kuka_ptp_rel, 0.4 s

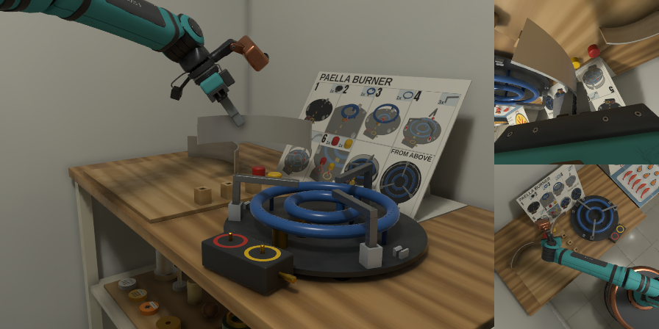R joints -42 15 87 -34 63 71, 742 456 163, 54 -18 -82, 31 95 0, 3. Camera 349 -535 327, 37 89 -25, 92 -39 0

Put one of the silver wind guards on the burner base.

PTP_REL {A1 7.99, A2 -7.00, A3 8.86, A4 8.90, A5 -12.06, A6 -23.75}
GRIP(0.0)
